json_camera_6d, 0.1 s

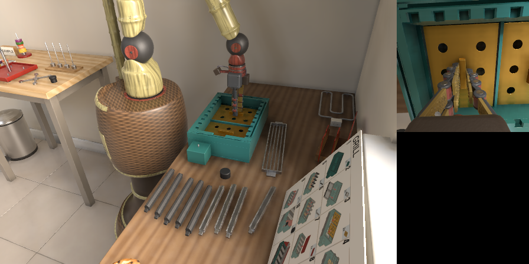R 157 -89 1218, 6 83 56, -38 54 -75, 11. Base. Camera 1458, -6 -83 -55
{"arm": {"position": [0.157, -0.089, 1.218], "rotation": [0.924, 0.170, -0.344, -0.379, 0.536, -0.754], "gripper": 0.011}, "base": [0.000, 0.000, 0.000]}

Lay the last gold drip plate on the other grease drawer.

{"arm": {"position": [0.157, -0.083, 1.222], "rotation": [0.923, 0.165, -0.347, -0.380, 0.532, -0.757], "gripper": 0.021}, "base": [0.000, 0.000, 0.000]}
